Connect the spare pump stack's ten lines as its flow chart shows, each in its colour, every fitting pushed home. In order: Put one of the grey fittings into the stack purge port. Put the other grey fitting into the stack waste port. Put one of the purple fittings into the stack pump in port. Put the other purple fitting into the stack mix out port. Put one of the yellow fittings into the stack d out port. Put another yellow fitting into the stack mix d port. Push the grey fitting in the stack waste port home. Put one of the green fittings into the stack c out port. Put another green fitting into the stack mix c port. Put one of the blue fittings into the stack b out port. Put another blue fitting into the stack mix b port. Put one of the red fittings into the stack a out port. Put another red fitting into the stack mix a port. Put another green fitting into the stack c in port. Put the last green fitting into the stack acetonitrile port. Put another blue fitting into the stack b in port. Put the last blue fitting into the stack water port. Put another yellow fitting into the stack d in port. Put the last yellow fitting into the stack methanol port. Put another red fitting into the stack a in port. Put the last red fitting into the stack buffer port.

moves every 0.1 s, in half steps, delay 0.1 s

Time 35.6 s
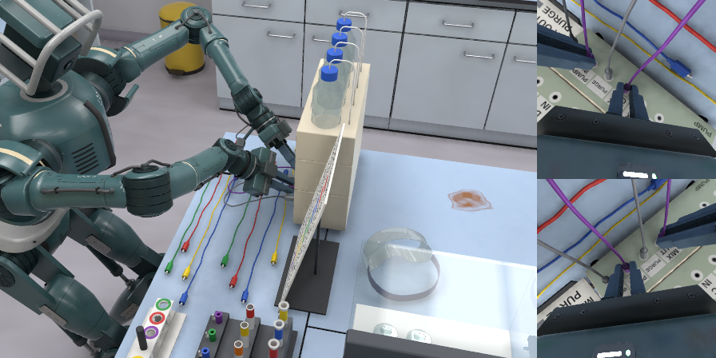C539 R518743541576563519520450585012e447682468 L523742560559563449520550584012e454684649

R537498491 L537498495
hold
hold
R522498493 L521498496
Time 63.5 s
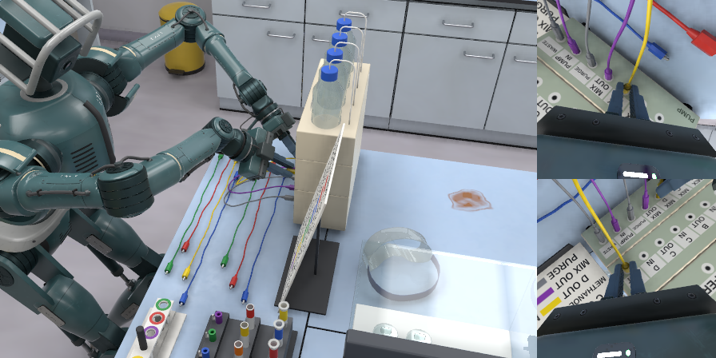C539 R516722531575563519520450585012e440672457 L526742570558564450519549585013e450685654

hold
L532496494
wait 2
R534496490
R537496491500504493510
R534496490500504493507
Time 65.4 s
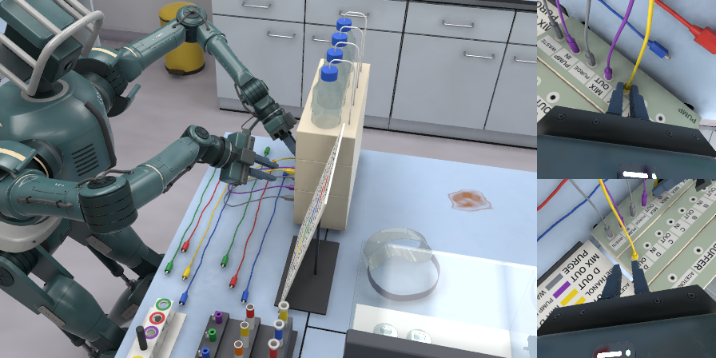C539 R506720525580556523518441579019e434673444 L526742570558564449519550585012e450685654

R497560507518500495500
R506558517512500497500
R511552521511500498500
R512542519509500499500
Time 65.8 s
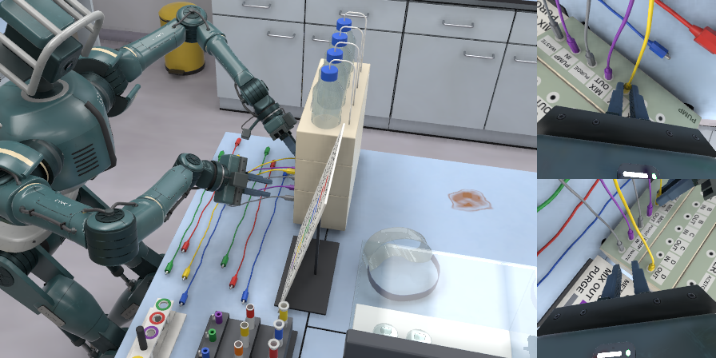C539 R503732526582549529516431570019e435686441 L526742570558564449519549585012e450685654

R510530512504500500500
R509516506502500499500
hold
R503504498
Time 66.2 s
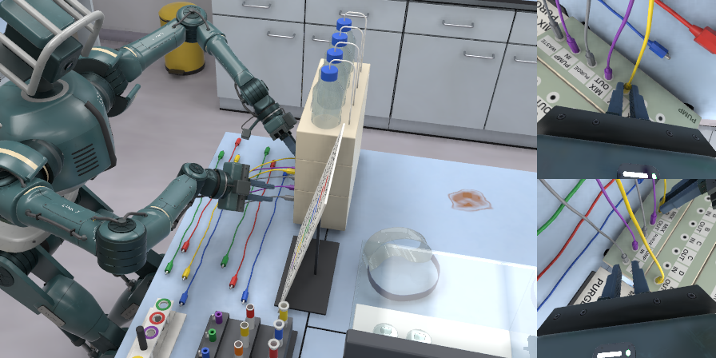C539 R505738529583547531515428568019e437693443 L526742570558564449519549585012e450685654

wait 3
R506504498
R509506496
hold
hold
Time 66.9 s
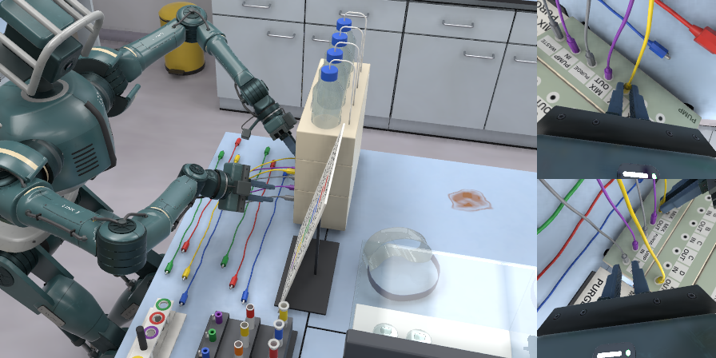C539 R505738529583547532515428568019e437694443 L526742570558564449519549585012e450685654

hold
R506520510500498504500e508498512
R511532521502498506500
R519532521502498506500
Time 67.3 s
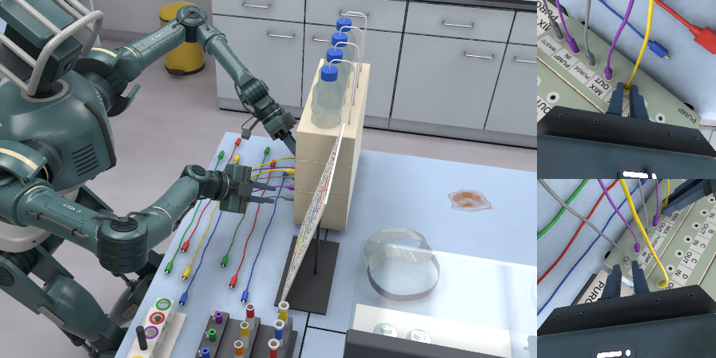C539 R506741531582548532516428567019e437694444 L526742570558564449519549585012e450685654

R524528515
R526520512
R522516508
R514510503
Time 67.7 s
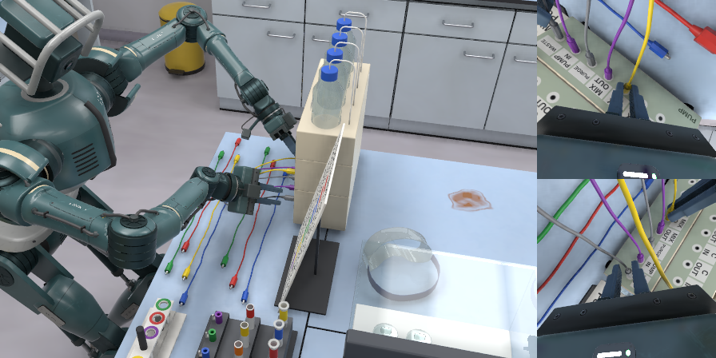C539 R510745534581549533516428567019e440696449 L526742570558564449519549585012e450685654

hold
hold
R503504498500500500495
hold
hold
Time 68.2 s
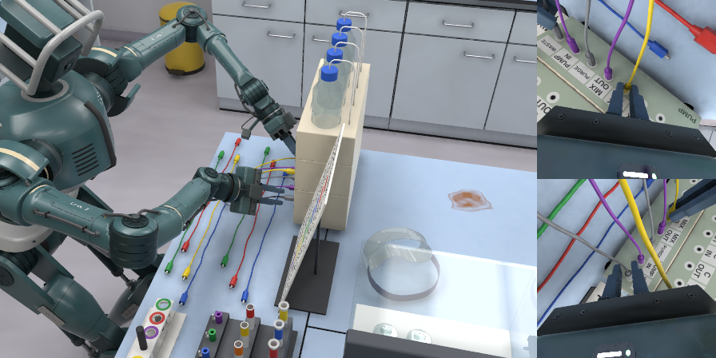C539 R511746534581549533516428567014e441697449 L526742570558564449519549585012e450685653

hold
R504504500501500502486
hold
R503504498
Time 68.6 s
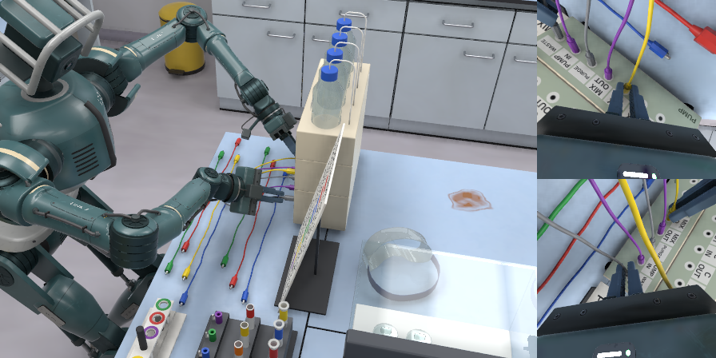C539 R511746535581549533516428567006e441697449 L526742570558564449519549585012e450685653

hold
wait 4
R508500495
R511496491
R517496489
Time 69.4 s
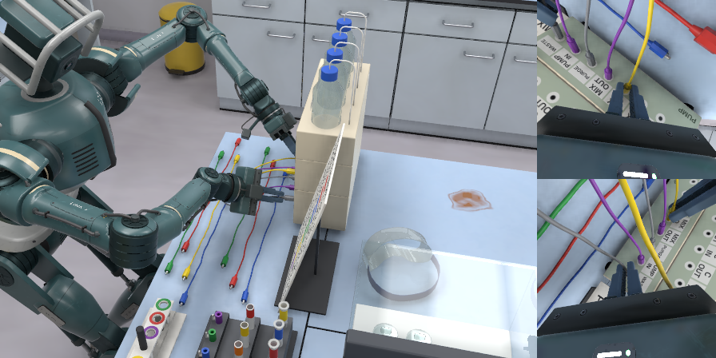C539 R511746534580550534517428567005e440697449 L526742570558564449519549585012e450685653

R523496488
R531496485
R534498486
R536502489
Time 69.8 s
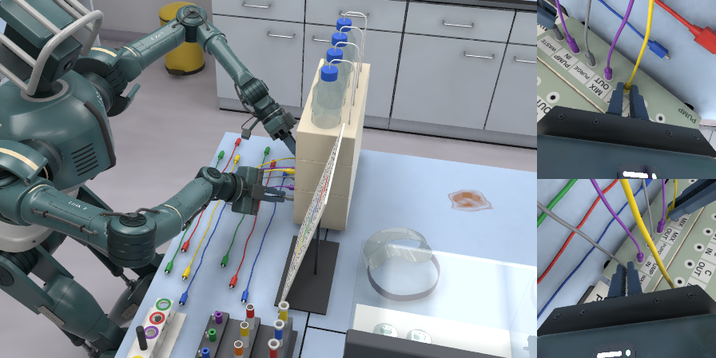C539 R512745534579550535516428567005e440696449 L526742570558564450519549585012e450685653

R540506491
R543506489
R548504486
R547502484
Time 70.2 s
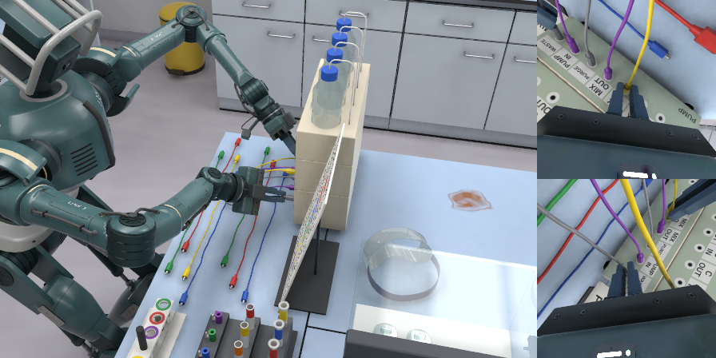C539 R512745534579551535516428567006e440696449 L526742570558564450519549585012e450685653

R547502484
hold
hold
R528502489 L518496495
R513504494498506497514 L508498497496498493510
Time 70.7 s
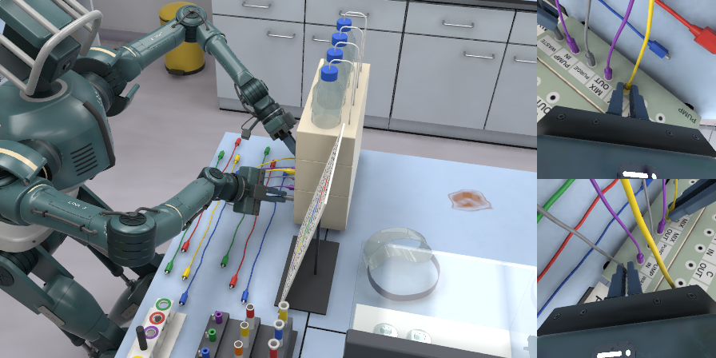C539 R512745534578551536516428567006e440696449 L526742570558564450519549585012e451685653

R508504495 L506498498497498495507
R507502496 L504498500
R507498500 L498500501
R504496500 L495498503
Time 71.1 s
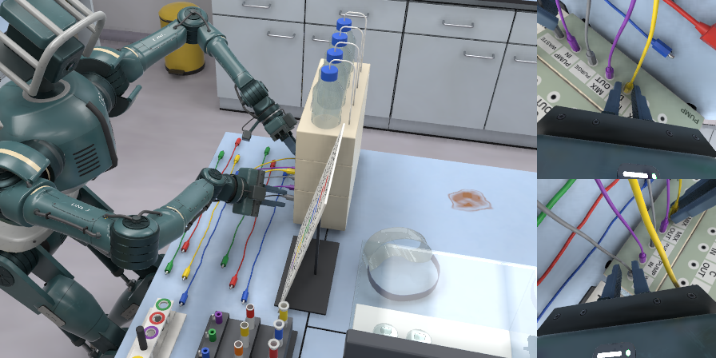C539 R512746534579551534517428567019e441696449 L527742569560562449520550584019e450686654

R497490495 L491492508
R480486491 L484484515
R465474487500502500500 L474470522
R459462484498506501500e488464481 L465458527503496501500
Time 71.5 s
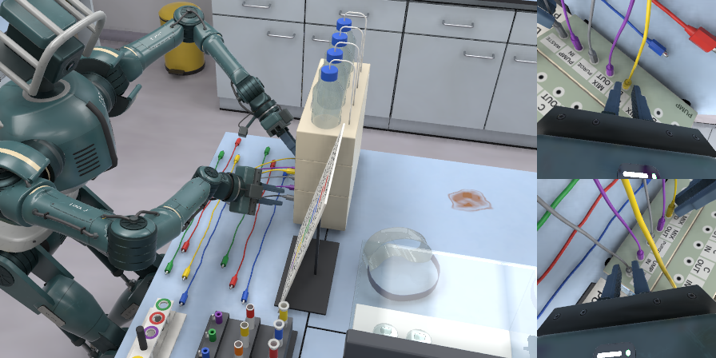C539 R510744532580550533517428567020e440696448 L524739572560562449520550584019e447686657

R456444483496512505500 L459442533506492501500
R456430483494518509500 L455432534506488501500
R461418484491524513500 L453426535508484502500
R465414487491528515500 L455424534511480502500
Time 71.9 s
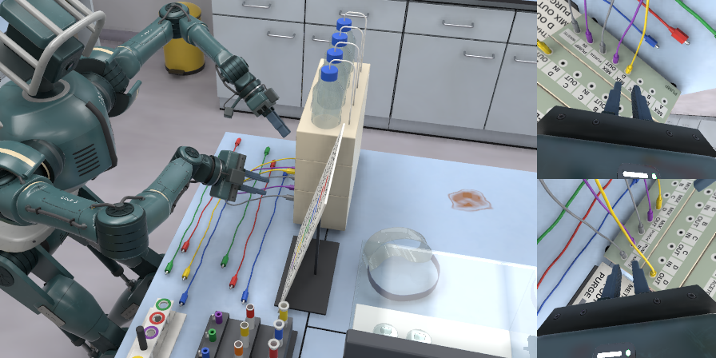C539 R500730528581555522528431567020e437685445 L515726579563564456513547587019e437687664

R469426484490530518500 L460436530514476503500
R474446478490532518500 L464452525517474504500
R479468471489534516500 L470470519518472505500e515466486
R483490466489532516500 L475486516519470504500e523458480
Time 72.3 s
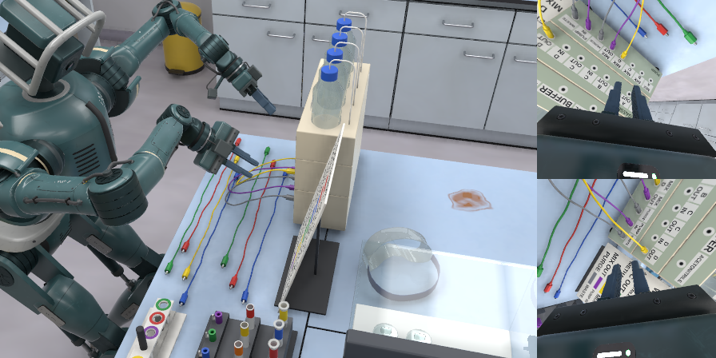C539 R494716524575566500551441563020e437670451 L506714586568569475496537593019e433685665

R485504462489532516500 L476494515519468504500e529456474
R486512459489532516500 L475498513519468504500
R484512460489532516500 L475498513519468504500
R484512460489532516500 L475498513519468504500
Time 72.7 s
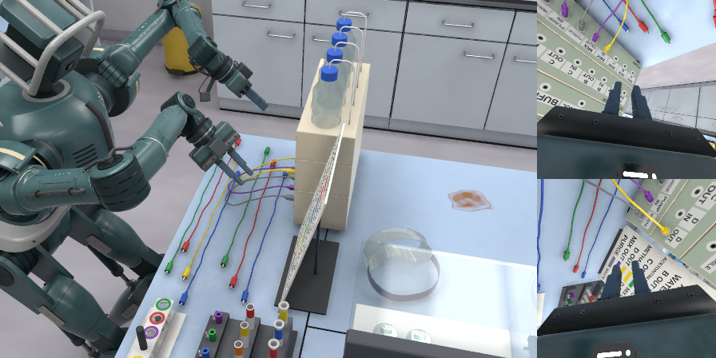C539 R490717516563574477572454552020e437666456 L500712589568573503472522593019e438676660

R484512460489532516500 L475498513518468505500
R484512460489532516500e502490518 L474498512518468505500
R483512459489532516500e497476521 L474496512519470504500
R482510461489532516500e492466524 L479496511517474504500
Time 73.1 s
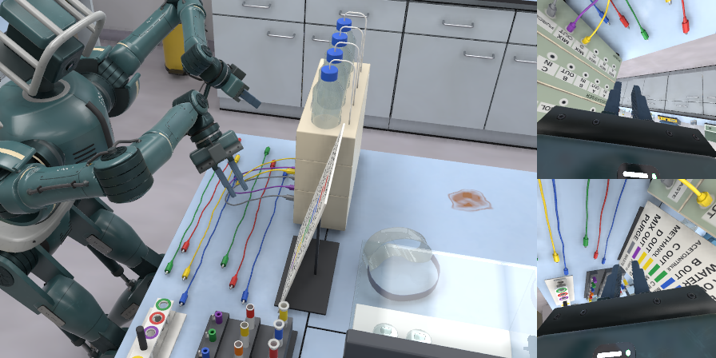C539 R486719507546578457588468535020e438665460 L494712592562573529450508586019e446667651

R482510461489532516500e491462530 L482498509511480502500
R482512464489532516500e491466530 L487500506508486502500
R482514464491532515500e495476529 L492500503506492501500
R484518468491530515500e500488526
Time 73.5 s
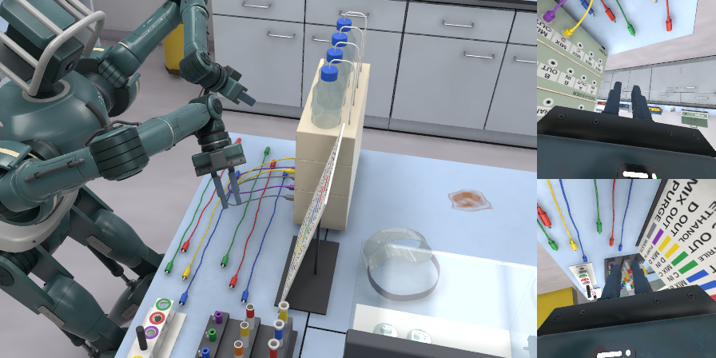C539 R482722498523578442597482514020e437658466 L491711594556571544438500579019e450661644

R485532474491528515500e512510523
R487546480493526514500
R490566488493524514500
R492576495493522512500
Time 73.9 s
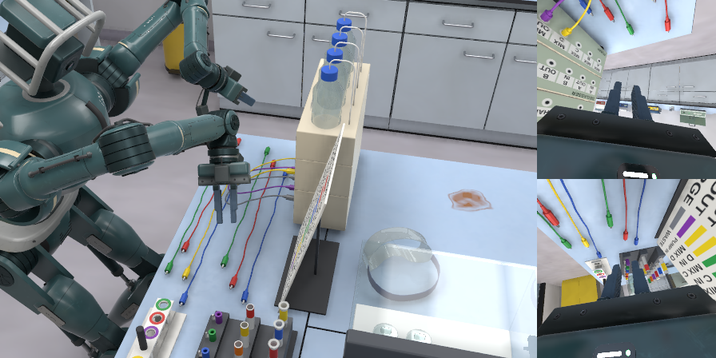C539 R479730493501575434600493494020e439659470 L491711594555571544438500578019e450661643

R493576500494520509500
R496570500495516508500
R497556499497512507500
R497540499496508505500
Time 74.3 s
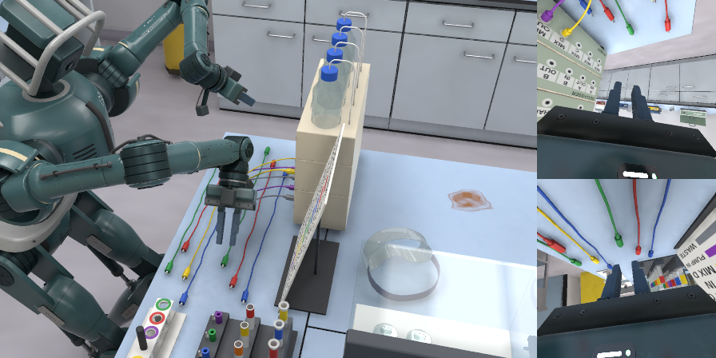C539 R478746493486572432598500480020e445672476 L491711593555571544438500578019e450661643

R497522499
R500506500500502500500
R500500500
hold
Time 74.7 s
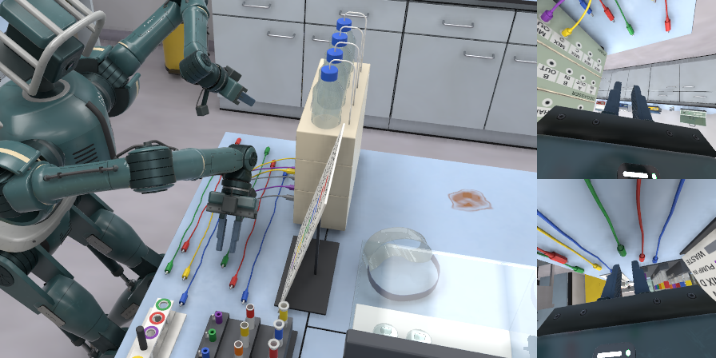C539 R478750492483571431597501476020e446676477 L491711594555571544438500578019e450661643

hold
hold
R498498501
R497496502
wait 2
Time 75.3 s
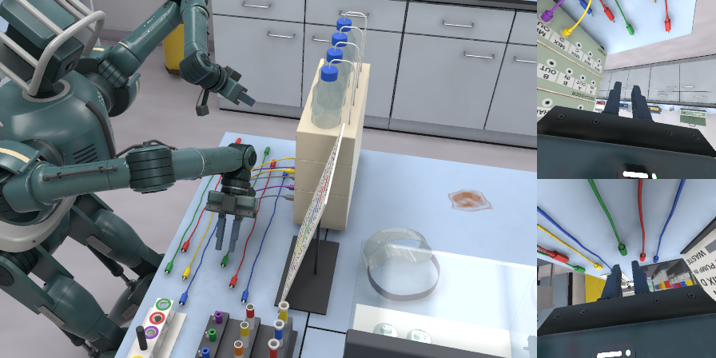C539 R477750493483571431597501477020e446676477 L491711594555571544438500578019e450661643

hold
R498514501
R498528501
R500534500499500498500
R500530500
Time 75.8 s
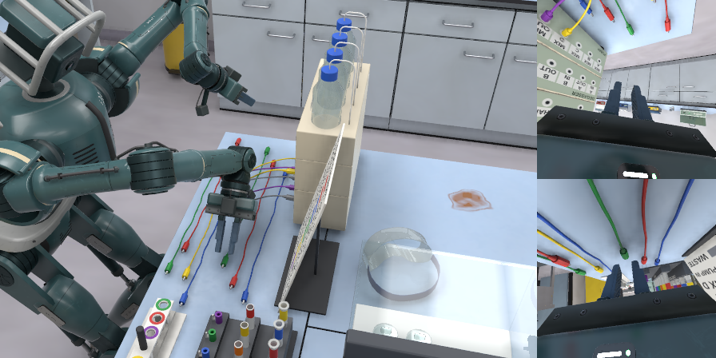C539 R477753493483571431597501477020e447678478 L491711594555571544438500578019e450661643

R500524500
R500518500
R500510500
R500504500
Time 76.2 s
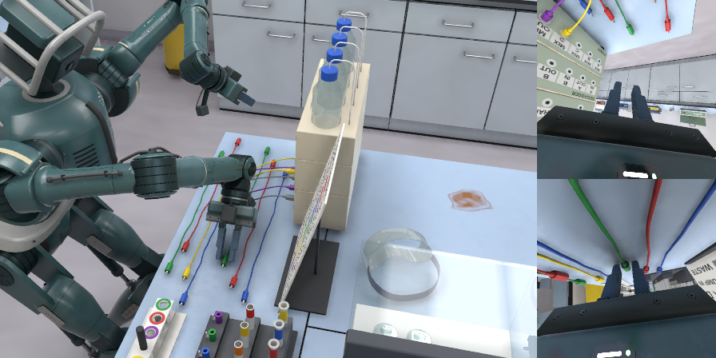C539 R477758493483570431597500476020e448681478 L491711593555571544438500578019e450661643

R500504500502498499496
hold
R503504501502500499500
R503504501500500500484
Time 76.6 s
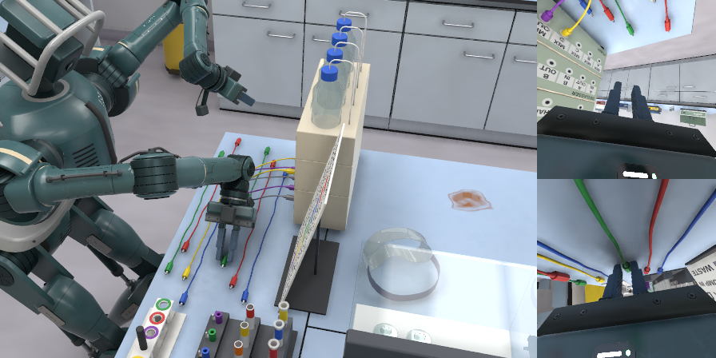C539 R476758493484571431597500477016e448681478 L491711594555571544438500578019e450661643

hold
hold
hold
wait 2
R503494498
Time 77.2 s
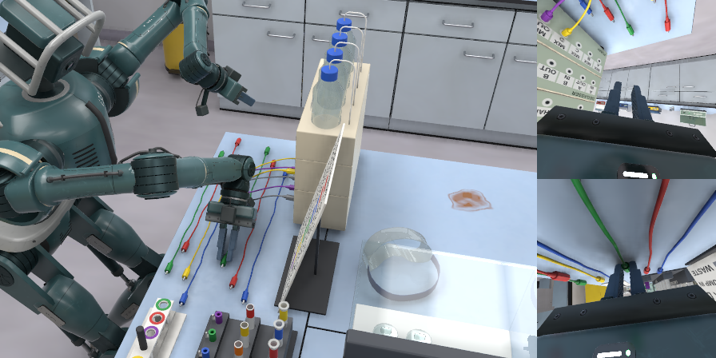C539 R477758493483570431597500477012e448681479 L491711594555571544438500578019e450661643

R502484496502498499500
R503468493502496499500
R502456489502494499500 L501500497
R502448477500490500500 L498502482
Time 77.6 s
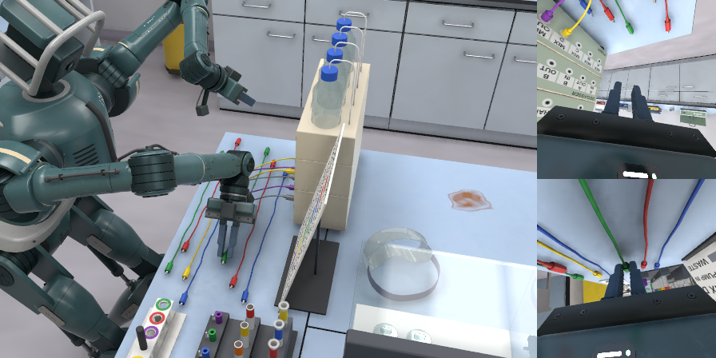C539 R477753492486571431598500479012e447678477 L491711593555571544438500578019e450661643

R502442466500486500500e479448468 L496504460
R503438453500484500500e473442458 L492504436e525460432
R502436444500482500500 L492504417e524448408
R500436438500480500500 L492504406e527460394
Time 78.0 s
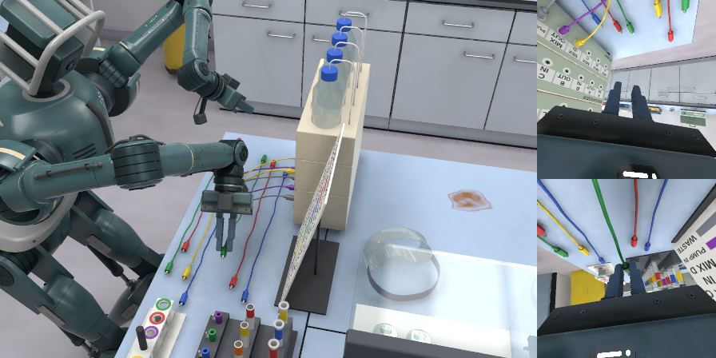C539 R478740484493571430600500490012e443668470 L490712583555571544438500578019e454657635

R502436437500478500500 L489508398e522464386
R503444434497478499500 L488508396e511466384
R502452430497478499500 L490506395e509480388
R501462423500476500500 L490508395e510498394
